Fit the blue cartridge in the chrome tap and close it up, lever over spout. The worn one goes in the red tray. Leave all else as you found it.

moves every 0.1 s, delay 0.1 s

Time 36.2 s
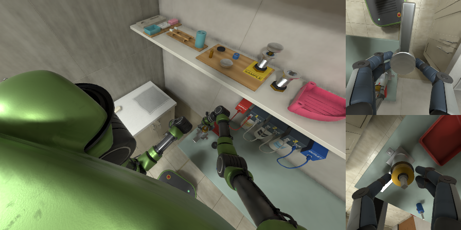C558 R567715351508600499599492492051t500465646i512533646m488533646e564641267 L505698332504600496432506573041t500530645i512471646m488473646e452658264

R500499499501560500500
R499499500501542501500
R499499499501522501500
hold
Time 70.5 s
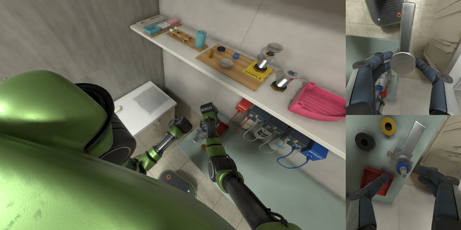C558 R567703350492600504401491515063t500459645i512540646m488540647e554644263 L505698332504600496432506573041t500530645i512471646m488473646e452658264

R500509474499462498500
R499526467499463499500
R498537461499462499500
R498541459500461500500
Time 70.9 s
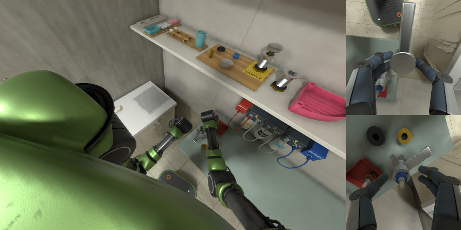C558 R567708341493600499404493474064t500459646i512540646m488540647e554650252 L505698332504600496432506573041t500530645i512471646m488473646e452658264

R498542458500460500500
R499540460500462500500
R499532468500468500500
R499523478500476500500
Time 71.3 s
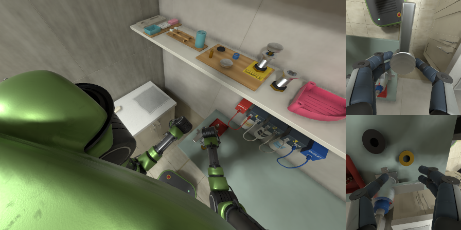C558 R566723327495600495428493431064t500459646i512540646m488540647e555656234 L505698332504600496432506573041t500530645i512471646m488473646e452658264

R500513488500485500500
R500507494500492500500
hold
hold
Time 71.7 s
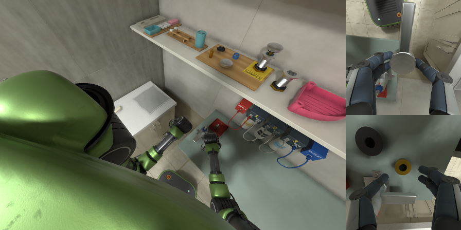C558 R566728322496600494442492419064t500459646i512540646m488540647e555657226 L505698332504600496432506573041t500530645i512471646m488473646e452658264

hold
R500508498
R500517498t500506499i500495500m500495499
R500523499t500502500i500498500m500498500
R499523499t500509499i500493500m500493500
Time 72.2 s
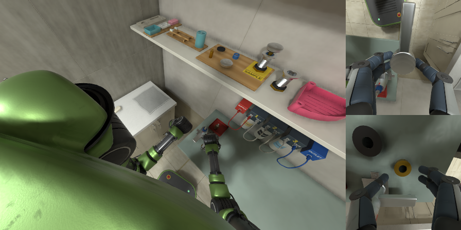C558 R566731322496600494442492419062t500460646i512539646m488539647e555657227 L505698332504600496432506573041t500530645i512471646m488473646e452658264

R499520499t500499500i500501500m500501500
R499517499t500498500i500501500m500501500
R500511499
R500507499
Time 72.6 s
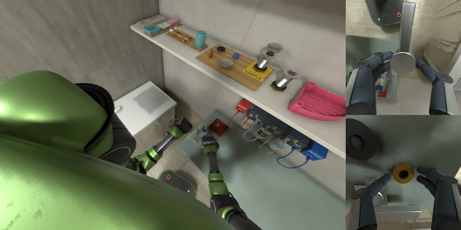C558 R566740322496600494442492419058t500462645i512537646m488537646e555657229 L505698332504600496432506573041t500530645i512471646m488473646e452658264

hold
hold
hold
Rt500504500i500496500m500496500
Rt500505500i500495500m500495500
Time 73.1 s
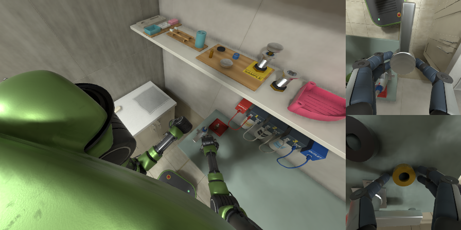C558 R566741322496600494442493419058t500462645i512537646m488537646e555657229 L505698332504600496432506573041t500530645i512471646m488473646e452658264

hold
Rt500505500i500495500m500495500
Rt500505500i500495500m500495500
Rt500505500i500495500m500495500
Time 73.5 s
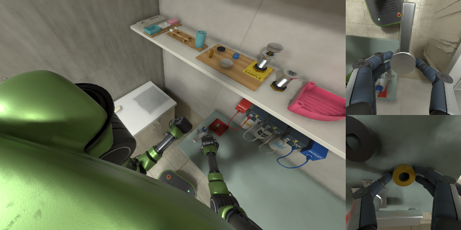C558 R566741322496600494442493419046t500468645i512531647m488531647e555657229 L505698332504600496432506573041t500530645i512471646m488473646e452658264

Rt500505500i500495500m500495500
Rt500500501i500495500m500499500
Rt500504499i500497499m500497499
Rt500513497i500491498m500490498
Rt500521493i500486496m500485496
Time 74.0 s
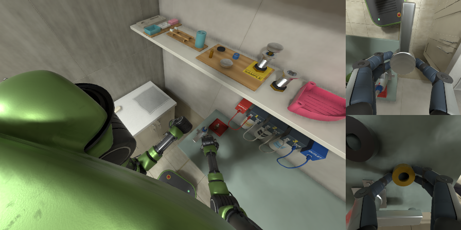C558 R566741322496600494442493419042t500470646i512528647m488529646e555657229 L505698332504600496432506573041t500530645i512471646m488473646e452658264

Rt500522493i500484496m500484496
R500496499t500522492i500482495m500482495
R500483500t500521493
R500467501
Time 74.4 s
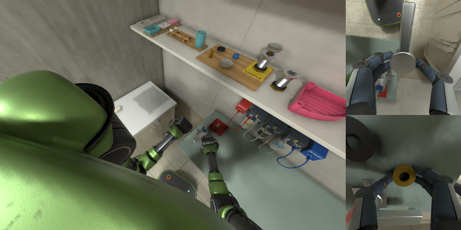C558 R566740322496600494442492419039t500472645i512528646m488528646e555657229 L505698332504600496432506573041t500530645i512471646m488473646e452658264

R500452505500499500500
R500443509
R500437515500498500500
R500437519500498500500
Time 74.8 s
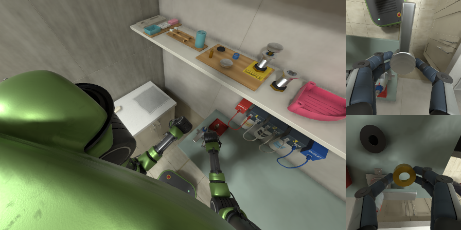C558 R566720326496600494442493419039t500472645i512528646m488528646e555657228 L505698332504600496432506573041t500530645i512471646m488473646e452658264

R500441528500498500500
R501450537500498500500
R501465547500498500500
R501481551
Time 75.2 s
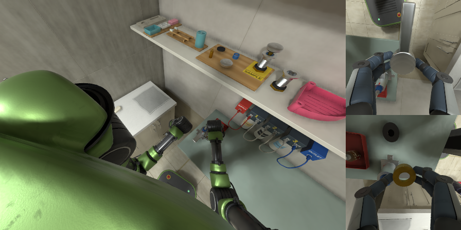C558 R567702338496600494445493417039t500472645i512528646m488528646e555654241 L505698332504600496432506573041t500530645i512471646m488473646e452658264

R501494542500499500500
R501501529500499500500
R500502514
R500501505
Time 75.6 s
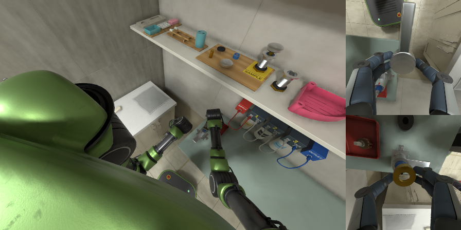C558 R567701350496600493446492416039t500472645i512528646m488528646e556649253 L505698331504600496432506573041t500530645i512471646m488473646e452658264

hold
R500500499
hold
hold
hold
